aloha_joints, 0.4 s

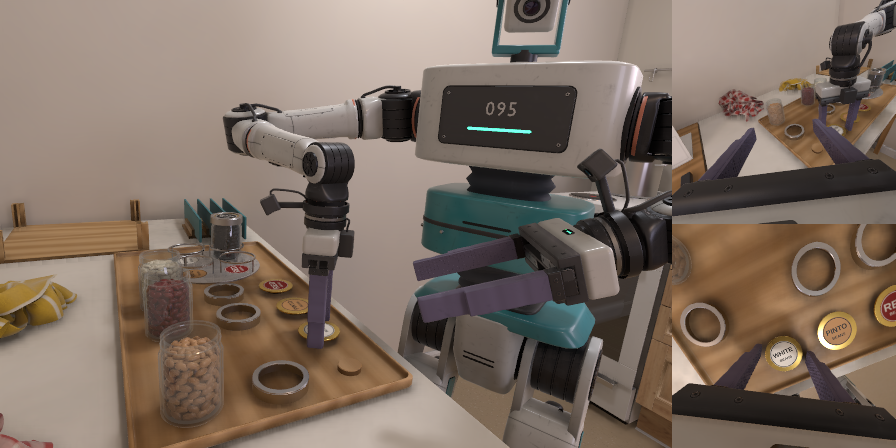R joints 78 46 -93 121 -103 85 -47, 365 -167 25, 0 0 -100, -84 -55 0, 81. L joints 93 64 -116 133 -3 -11 81, 436 41 175, 48 -81 -34, -86 -51 0, 104. Torso joints 388. Base. Camera 854 227 348, -77 -59 -24, -62 79 6
[1.621, 1.117, -2.029, 2.316, -0.061, -0.190, 1.420, 0.81, 1.366, 0.805, -1.615, 2.120, -1.794, 1.486, -0.820, 0.63, 0.388, 0.000, 0.000, 0.000]

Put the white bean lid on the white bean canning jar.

[1.621, 1.117, -2.028, 2.316, -0.061, -0.190, 1.420, 0.81, 1.364, 0.804, -1.616, 2.121, -1.797, 1.484, -0.816, 0.45, 0.388, 0.000, 0.000, 0.000]
